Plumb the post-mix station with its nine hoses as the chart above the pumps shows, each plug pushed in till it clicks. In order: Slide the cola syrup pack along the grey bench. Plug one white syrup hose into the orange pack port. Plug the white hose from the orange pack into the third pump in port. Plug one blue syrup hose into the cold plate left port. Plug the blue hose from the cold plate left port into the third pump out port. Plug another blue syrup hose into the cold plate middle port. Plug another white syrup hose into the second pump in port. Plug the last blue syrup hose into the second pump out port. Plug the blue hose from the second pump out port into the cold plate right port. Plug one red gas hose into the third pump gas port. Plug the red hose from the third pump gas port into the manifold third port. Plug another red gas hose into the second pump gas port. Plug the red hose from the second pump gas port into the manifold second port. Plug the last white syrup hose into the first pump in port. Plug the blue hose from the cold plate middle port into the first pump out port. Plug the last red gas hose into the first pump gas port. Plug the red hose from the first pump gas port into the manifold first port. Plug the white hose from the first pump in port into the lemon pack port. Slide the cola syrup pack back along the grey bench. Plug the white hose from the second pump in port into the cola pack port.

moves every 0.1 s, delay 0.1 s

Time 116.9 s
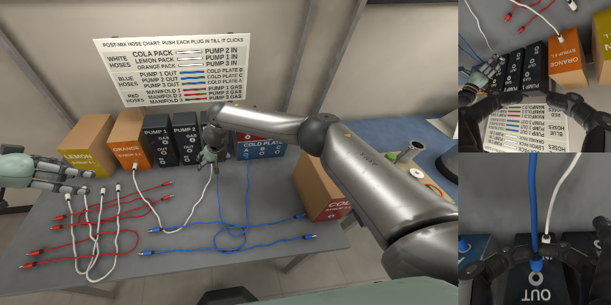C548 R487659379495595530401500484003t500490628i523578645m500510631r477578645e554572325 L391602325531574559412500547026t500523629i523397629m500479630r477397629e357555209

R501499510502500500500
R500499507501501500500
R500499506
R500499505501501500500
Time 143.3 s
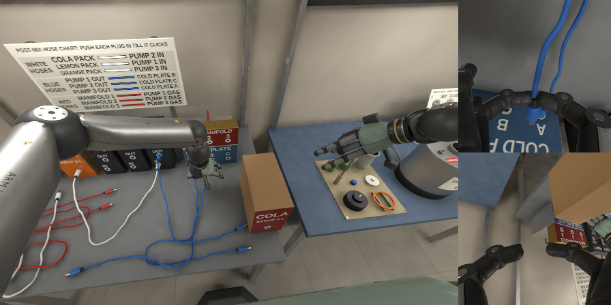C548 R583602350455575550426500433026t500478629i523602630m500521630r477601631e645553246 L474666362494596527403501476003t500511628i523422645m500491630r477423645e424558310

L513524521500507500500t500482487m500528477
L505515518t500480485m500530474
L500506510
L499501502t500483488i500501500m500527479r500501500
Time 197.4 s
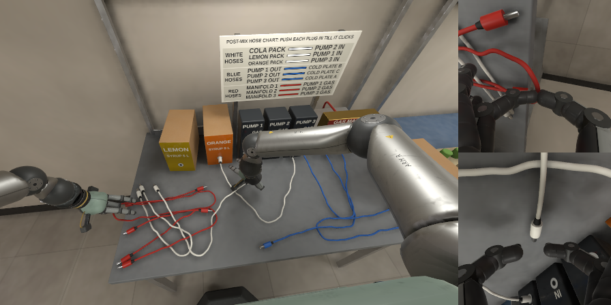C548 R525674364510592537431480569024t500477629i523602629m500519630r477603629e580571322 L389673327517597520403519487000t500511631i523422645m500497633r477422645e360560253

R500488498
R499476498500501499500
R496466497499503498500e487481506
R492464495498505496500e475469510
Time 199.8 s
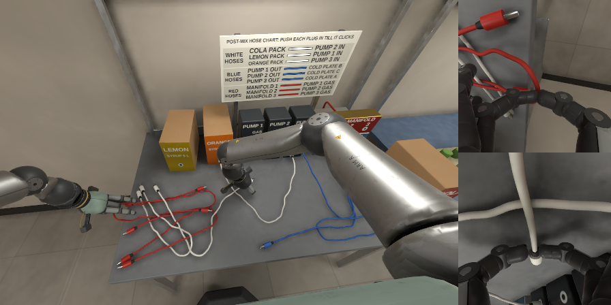C548 R520685364527591531440491580008t500485627i523601631m500510627r477600632e555572325 L389673327517597520403519487000t500511631i523422645m500497633r477422645e360560253

R501499499500499501500t500496503m500508505r500503497
Rr500503497
Rm500501501
Rt500502501m500498500r500503497
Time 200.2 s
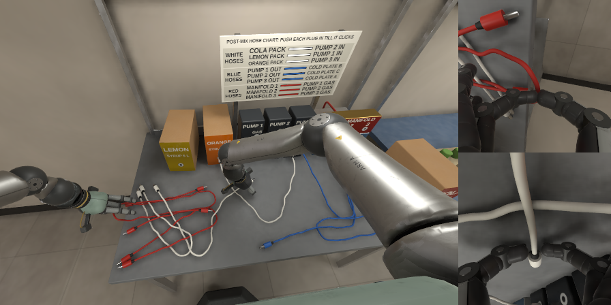C548 R520685364526591531440490579015t500483629i523602629m500516631r477600632e556572325 L389673327517597520403519487000t500511631i523422645m500497633r477422645e360560253

R502500500t500506500m500494499
Rt500505500
R503500501t500504500m500495500
R503499501t500501500m500498500r500503497
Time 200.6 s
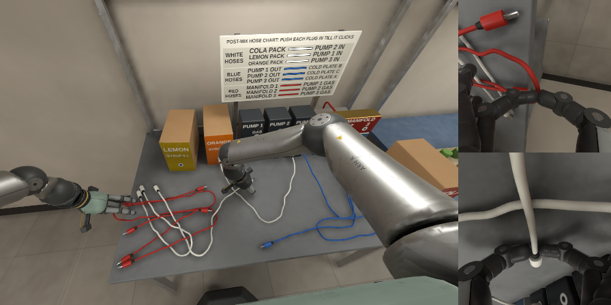C548 R521685364526591531440490579007t500487629i523603629m500512631r477600632e556572325 L389673327517597520403519487000t500511631i523422645m500497633r477422645e360560253

R503499501t500505496i500498502m500488493r500501499
Rt500512490i500496504m500478483r500499501
Rt500513491i500494505m500478485r500495504
Rt500509495i500494505m500485491r500493505
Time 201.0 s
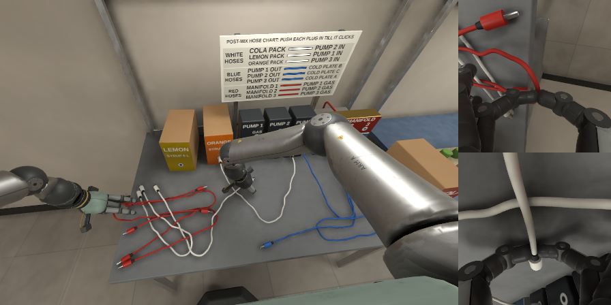C548 R521685365526591531440490579002t500489627i523601631m500508629r477598633e556572325 L389673327517597520403519487000t500511631i523422645m500497633r477422645e360560253

Rt500508497i500494505m500486493r500493505
Ri500494505r500493505
Rt500510494i500494505m500482489r500493504
Rt500513492i500493505m500479485
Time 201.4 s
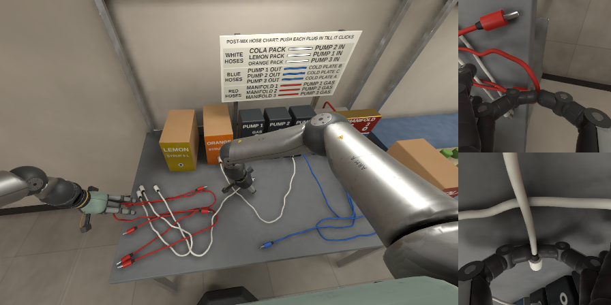C548 R521685365526591532440490579002t500489628i523596635m500509630r477590639e557572325 L389673327517597520403519487000t500511631i523422645m500497633r477422645e360560253

R502498499t500516490m500475481
R502490499t500517488i500493505m500473478r500496502
R502480499t500519487i500493504m500471476r500495503e501486503
R502467500500498500500t500517489i500494504m500473479r500494503e507477504
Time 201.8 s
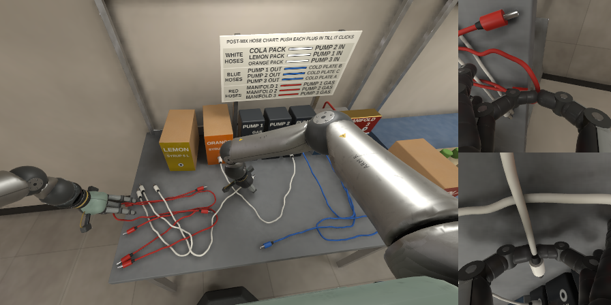C548 R522682365526591532440490579000t500490626i523590639m500508628r477584642e557571325 L389673327517597520403519487000t500511631i523422645m500497633r477422645e360560253

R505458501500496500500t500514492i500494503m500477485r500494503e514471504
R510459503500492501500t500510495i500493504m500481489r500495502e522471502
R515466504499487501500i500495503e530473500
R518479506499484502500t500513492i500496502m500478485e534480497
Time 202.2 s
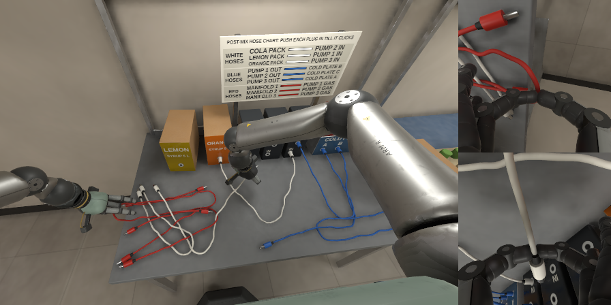C548 R524666366522591534433489573000t500490627i523583643m500508629r477577646e565560327 L389674327517597520403519487000t500511631i523422645m500497633r477422645e360561253

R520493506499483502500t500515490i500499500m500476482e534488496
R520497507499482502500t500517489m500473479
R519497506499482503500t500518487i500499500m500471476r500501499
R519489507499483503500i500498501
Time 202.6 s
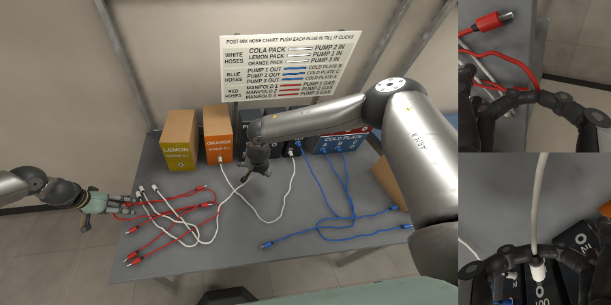C548 R531662369510592537416488554000t500491627i523581644m500508629r477576646e579552325 L389673327517597520403519487000t500511631i523422645m500497633r477422645e360560253

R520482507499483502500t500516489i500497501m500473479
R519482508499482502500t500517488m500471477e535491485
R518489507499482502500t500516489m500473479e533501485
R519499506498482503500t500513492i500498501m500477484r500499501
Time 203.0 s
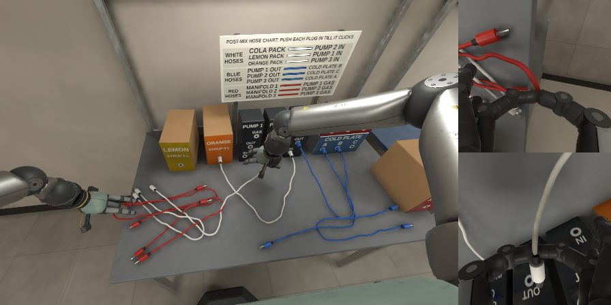C548 R539656373497593537406485530000t500491626i523577645m500508629r477577645e595547319 L389673327517597520403519487000t500511631i523422645m500497633r477422645e360561253

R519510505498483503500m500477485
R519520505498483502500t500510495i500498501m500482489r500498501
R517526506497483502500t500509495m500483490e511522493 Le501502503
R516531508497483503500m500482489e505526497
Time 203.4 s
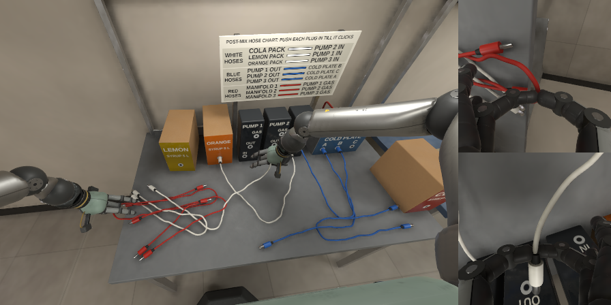C548 R546661375486594532402483505000t500490627i523576646m500508629r477576646e605550314 L389673327516597520403519487000t500511631i523422645m500497633r477422645e360561253

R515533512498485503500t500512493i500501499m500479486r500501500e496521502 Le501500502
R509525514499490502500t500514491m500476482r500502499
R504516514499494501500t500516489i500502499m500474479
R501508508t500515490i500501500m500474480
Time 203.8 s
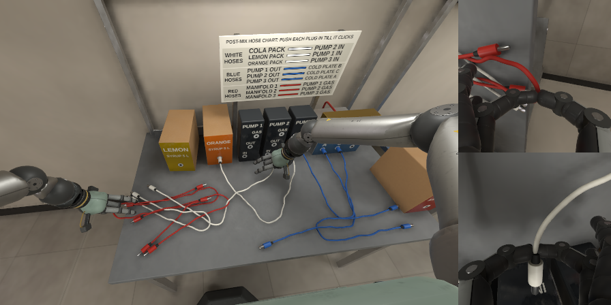C548 R550674381477594526403480488000t500491627i523576645m500508629r477577646e604559314 L389673327516597520403519487000t500511631i523422645m500497633r477422645e359561253

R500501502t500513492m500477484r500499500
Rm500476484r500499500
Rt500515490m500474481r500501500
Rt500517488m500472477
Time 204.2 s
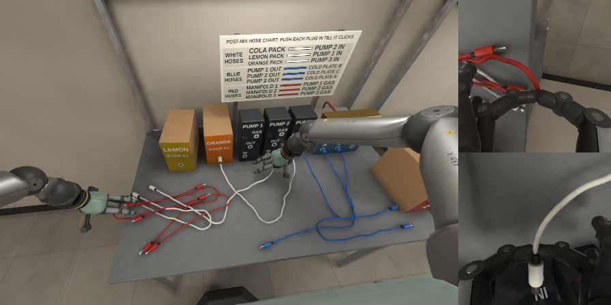C548 R551675382477594525403480486000t500491627i523577646m500508629r477576645e602561315 L389673327516597520403519487000t500511631i523422645m500497633r477422645e360561253

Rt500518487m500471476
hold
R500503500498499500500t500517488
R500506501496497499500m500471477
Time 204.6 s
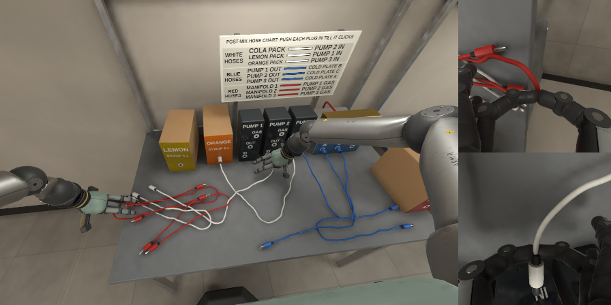C548 R551675382477594525403480486000t500491626i523577646m500508628r477578645e602561315 L389673327516597520403519487000t500511631i523422645m500497633r477422645e360561253

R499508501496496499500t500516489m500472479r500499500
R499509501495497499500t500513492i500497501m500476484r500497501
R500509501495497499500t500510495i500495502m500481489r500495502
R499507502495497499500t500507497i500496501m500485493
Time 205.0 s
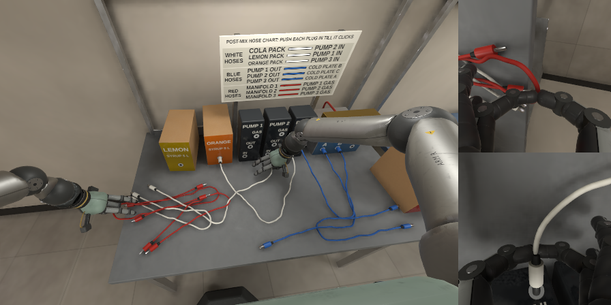C548 R550679383477596517403480483000t500491626i523576646m500508629r477576646e597563318 L389673327516597520403519487000t500511631i523422645m500497633r477422645e360561253

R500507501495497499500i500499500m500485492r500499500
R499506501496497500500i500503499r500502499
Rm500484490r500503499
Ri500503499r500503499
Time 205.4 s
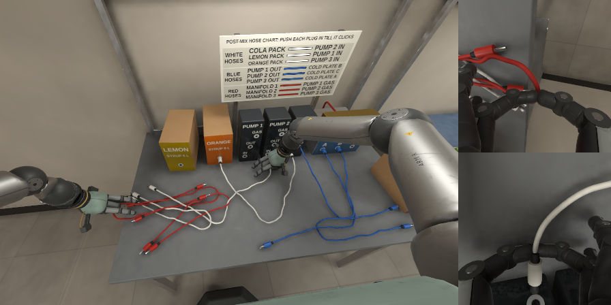C548 R549682384477597510404479480001t500490628i523575646m500509630r477575646e590566320 L389673327517597520403519487000t500511631i523422645m500497633r477422645e360561253

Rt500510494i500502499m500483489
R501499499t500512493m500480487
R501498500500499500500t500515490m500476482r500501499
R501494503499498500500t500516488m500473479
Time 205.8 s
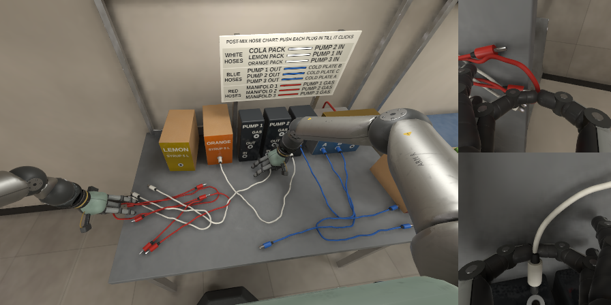C548 R549682384477597510404479480001t500490628i523577645m500508630r477577646e590566320 L389673327516597520403519487000t500511631i523422645m500497633r477422645e360561253

R502490506498498500500t500518487m500471477
R501491507t500518487m500470476
R500495507500499500500
R500499506
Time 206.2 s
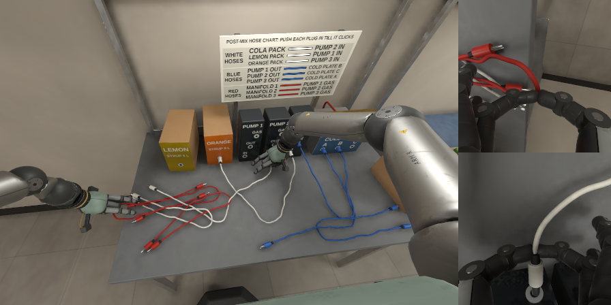C548 R550679387477597507405479479000t500491627i523577645m500508629r477577645e587565321 L389673327517597520403519487000t500511631i523422645m500497633r477422645e360561253

R501500505
R501499502501501500500
R501497501502502500500
R501497500503502500500
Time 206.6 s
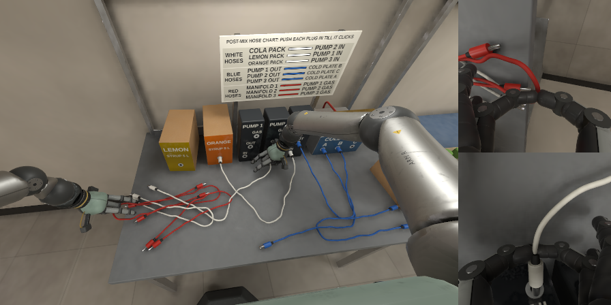C548 R549679389477597508404479479000t500491627i523577645m500508629r477577645e585566322 L389674326517597520403519487000t500511631i523422645m500497633r477422645e360561253

R501497499503502501500m500471477
R501497499503502501500
R501496500503502500500
R502496500502502500500
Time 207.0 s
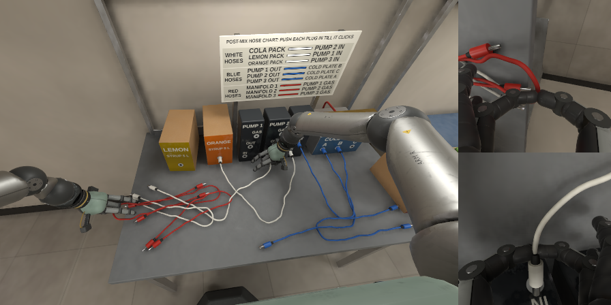C548 R549678389477596513404480481000t500491627i523577645m500508628r477577645e588565321 L389673327517597520403519487000t500511631i523422645m500497633r477422645e360561253

R502497499502502501500
R502498499503502501500
R502497499503503500500
R501497500502503500500
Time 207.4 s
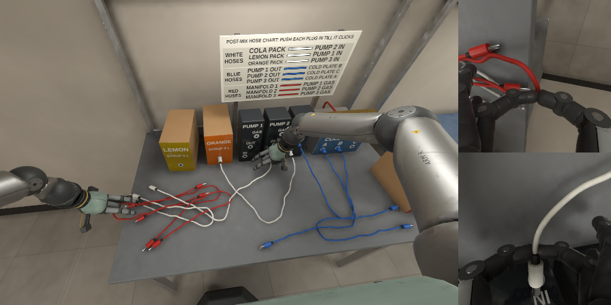C548 R550678389477596518403480484000t500491627i523577645m500508628r477577645e592564320 L389673327517597520403519487000t500511631i523422645m500497633r477422645e360561253

R500497500502502501500
R501497500503502501500
R502497500503502500500
R502497501502501500500
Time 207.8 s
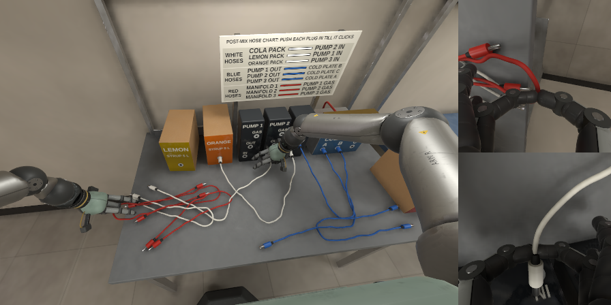C548 R550676390477595522403480487000t500491627i523577645m500508628r477577645e594564319 L389673327517597520403519487000t500511631i523422645m500497633r477422645e360561253

R500498503501501500500
R500498505
R499497506
R500497507
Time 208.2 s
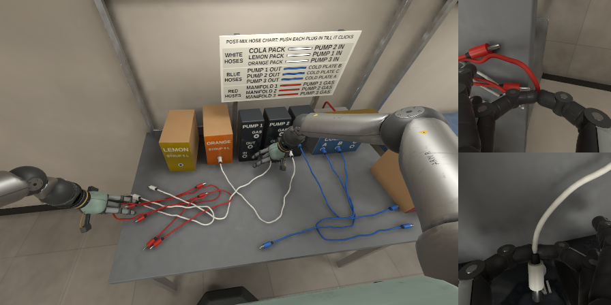C548 R550676392478595523403480488000t500491627i523577645m500508628r477577645e594564319 L389673327516597520403519487000t500511631i523422645m500497633r477422645e360561253

R499497508
R500497509
R499497508
R500497506
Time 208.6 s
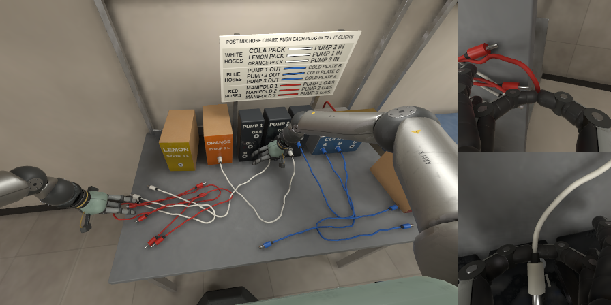C548 R549675395478595523403480488000t500491627i523577645m500508628r477578645e591564320 L389673327516597520403519487000t500511631i523422645m500497633r477422645e360561253

R500497505501501501500
R501498501
R501499496
R501500494
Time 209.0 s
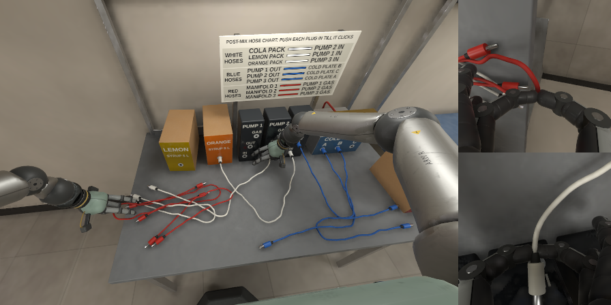C548 R550675395477594524403480487000t500491627i523577645m500508628r477577645e592565320 L389673327516597520403519487000t500511631i523422645m500497633r477422645e360561253

R502500494
R501500497t500517489m500473479r500500501
R501499500t500515490m500474482
hold
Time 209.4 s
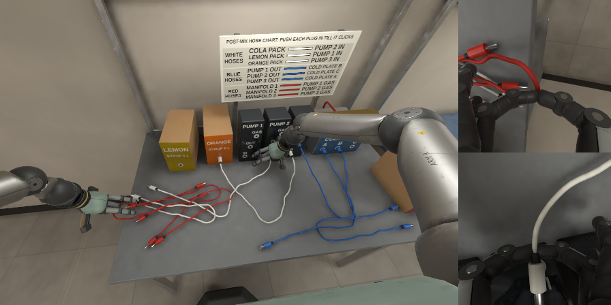C548 R550676393477594524403480488000t500491627i523577645m500508628r477578645e594565319 L389673327516597520403519487000t500511631i523422645m500497633r477422645e360561253

Rr500499500
Rm500474481
hold
R501499498
R500499491499503499500
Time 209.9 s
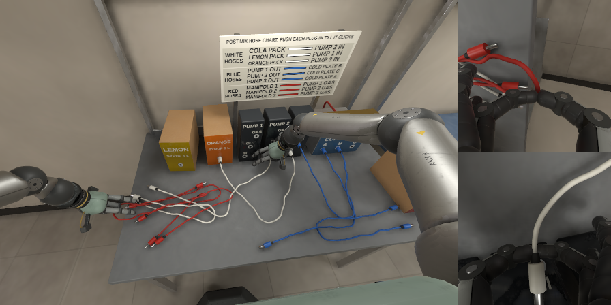C548 R550676393477594524403480488000t500491627i523577645m500508629r477577645e593565319 L389673327516597520403519487000t500511631i523422645m500497633r477422645e360561253

R500499483499506498500
R500500479499508498500t500516489m500473480
R499502477499511498500t500518487m500471476
R498504479499513498500
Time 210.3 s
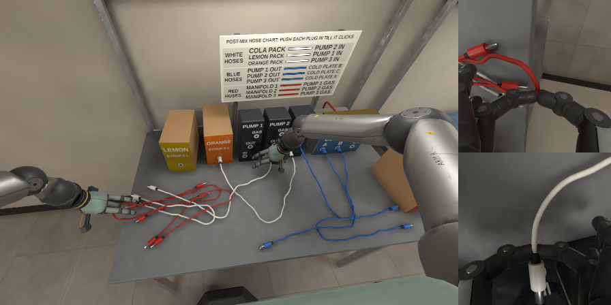C548 R550676388481595525402481496000t500491627i523577645m500508629r477577645e597564317 L389673326517597520403519487000t500511631i523422645m500497633r477422645e360561253

R497505482500514497500
R497508484500515497500m500471477
R496511487500514498500
R498515491500509498500
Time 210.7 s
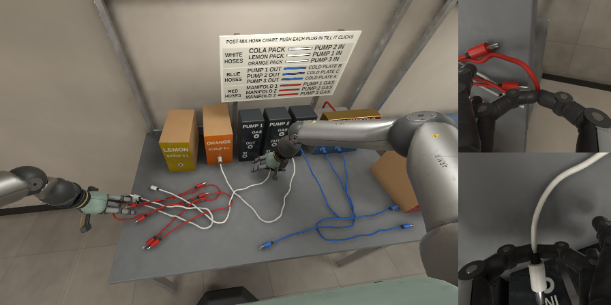C548 R548678380490596527403485517000t500491627i523577645m500508628r477577645e598566317 L389673327516597520403519487000t500511631i523422645m500497633r477422645e360561253

R500514495500504499500e488508505
R501509498e491504504
Re497502501
hold
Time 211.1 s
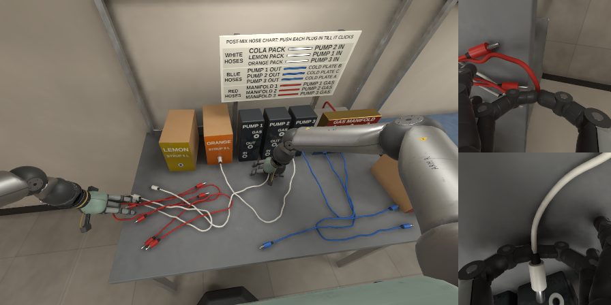C548 R548683378493596528404486526000t500491627i523579645m500508628r477577645e596568318 L389673327517597520403519487000t500511631i523422645m500497633r477422645e360561253

hold
R500501499t500517488m500472478r500501500
Rt500509497i500504498m500481490r500507497
R500500499t500487510i500511495m500507508r500517491
